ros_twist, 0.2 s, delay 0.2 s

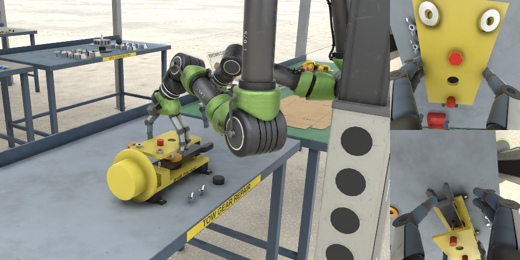R 368 -138 132, -1 0 -100, -97 26 1, 67, tips 0 -43 145, 12 41 146, -12 41 146. L 419 60 128, 0 0 -100, 100 0 0, 104, tips 0 59 145, 12 -62 147, -12 -62 147. Base. Camera -292 1001 565, 52 -79 -32, -84 -55 2

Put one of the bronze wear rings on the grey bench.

right_twist: {linear: {x: 0.000, y: 0.000, z: 0.000}, angular: {x: 0.00, y: 0.00, z: 0.00}}
right_gripper: {position: 0.069}
right_thumb: {thumb_x: 0.000, thumb_y: 0.000, thumb_z: 0.000}
right_index: {index_x: 0.000, index_y: 0.000, index_z: 0.000}
right_middle: {middle_x: 0.000, middle_y: 0.000, middle_z: 0.000}
left_twist: {linear: {x: 0.061, y: 0.058, z: 0.058}, angular: {x: 0.00, y: 0.00, z: 0.13}}
left_gripper: {position: 0.090}
left_thumb: {thumb_x: 0.000, thumb_y: 0.000, thumb_z: 0.000}
left_index: {index_x: 0.000, index_y: 0.000, index_z: 0.000}
left_middle: {middle_x: 0.000, middle_y: 0.000, middle_z: 0.000}
cmd_vel: {linear: {x: 0.000, y: 0.000}, angular: {z: 0.00}}
